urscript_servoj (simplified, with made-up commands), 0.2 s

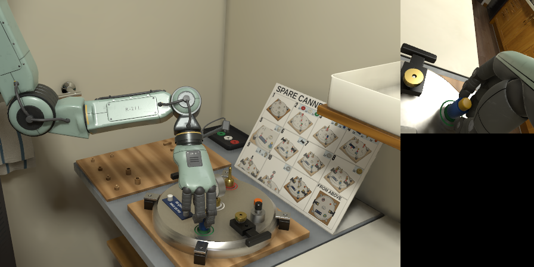R joints 74 10 87 -37 -94 83, 99 -492 96, 0 1 -100, -94 -33 0, 17, tips 19 35 148, 31 82 150, 8 59 145, -13 51 68. Torso joints 800. Base. Camera -766 -605 696, 90 13 -41, 15 -99 3
servoj([1.2849, 0.1801, 1.5172, -0.6428, -1.6473, 1.4538])
rq_move(218)
set_thumb([0.019, 0.035, 0.148])
set_index([0.031, 0.082, 0.150])
set_middle([0.008, 0.059, 0.145])
set_ring([-0.013, 0.051, 0.068])
set_torso([0.800])
set_base([0.000, 0.000, 0.0000])

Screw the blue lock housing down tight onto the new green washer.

servoj([1.3272, 0.0852, 1.6366, -0.5776, -1.4425, 1.1348])
rq_move(170)
set_thumb([0.019, 0.030, 0.149])
set_index([0.030, 0.088, 0.149])
set_middle([0.008, 0.089, 0.149])
set_ring([-0.013, 0.050, 0.074])
set_base([0.000, 0.000, 0.0001])
